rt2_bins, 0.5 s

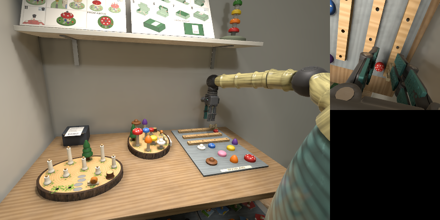R 935 -488 119, 0 1 -100, 98 -18 -1, 36. Base. Camera 99 239 480, 86 -42 -29, -42 -90 4

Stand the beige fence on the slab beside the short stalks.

0 145 80 102 128 128 128 174 128 128 128
